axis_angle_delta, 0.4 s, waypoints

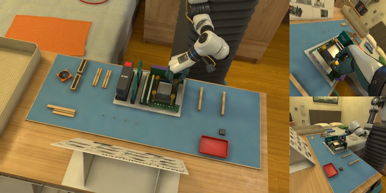R 445 -310 99, 0 0 -100, 3 -100 0, 13, tips 14 32 125, 24 60 125, 6 60 125, -10 43 56, -22 41 51. Base. Camera 1174 -599 1113, -54 12 -83, 14 99 5

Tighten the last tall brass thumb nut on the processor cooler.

position: -0.2 0.1 0.0; rotation: 0.00 0.00 1.00 51.5; gripper: 2.0; thumb: 0.0 -0.3 0.0; index: 0.1 0.3 0.0; middle: 0.0 0.4 0.0; ring: 0.0 -0.1 0.2; little: 0.1 0.0 0.1
base: 0.0 0.0 0.0
